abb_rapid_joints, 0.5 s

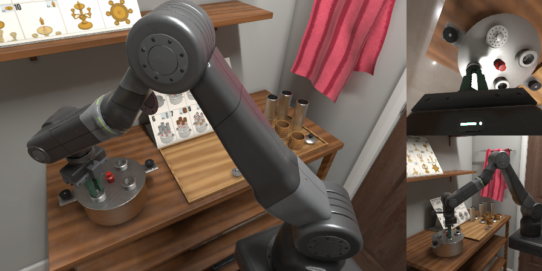R joints -59 47 73 0 60 14, 413 453 138, 0 0 -100, 70 -71 0, 12. Torso joints 494. Base. Camera -124 322 703, 73 -27 -63, -35 -94 -1
MoveAbsJ [-58.5,47.1,72.6,0.0,60.3,14.1], vmax, fine, tool0;
g_MoveTo 11.5;
Set_torso [494.1];
Set_base [0.0,0.0,0.0];

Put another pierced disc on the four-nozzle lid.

MoveAbsJ [-58.5,47.1,72.6,0.1,60.4,14.4], vmax, fine, tool0;
g_MoveTo 22.5;
Set_base [0.2,-0.1,0.0];
